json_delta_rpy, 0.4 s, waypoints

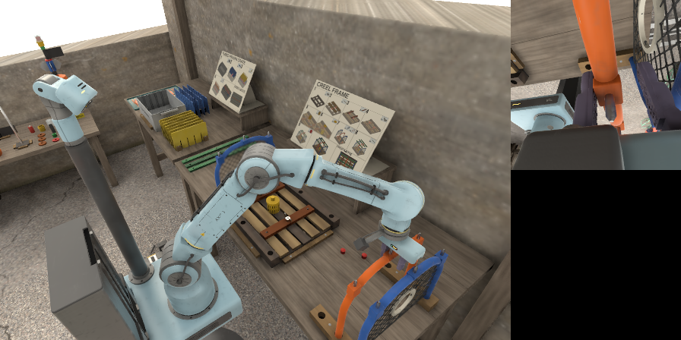R 512 -349 269, 1 1 -100, 1 -100 -1, 38. Base. Camera -10 -622 950, 39 70 -60, 84 -54 -8

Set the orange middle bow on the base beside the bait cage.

{"arm": {"position": {"x": -0.4, "y": 0.2, "z": 0.3}, "grip": 0.00}}
